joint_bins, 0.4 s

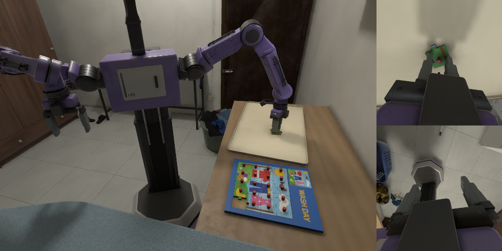R joints 155 63 42 127 85 104 -161, 381 -248 295, 0 0 -100, 0 -100 0, 94. L joints 152 51 -65 98 25 -32 -44, 168 667 33, 0 0 -100, 60 -80 0, 30. Torso joints 752. Base. Camera 1068 89 649, -86 9 -50, 15 99 -7

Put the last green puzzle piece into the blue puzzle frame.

128 128 128 128 128 128 128 255 127 129 129 127 127 129 128 81 128 128 128 128
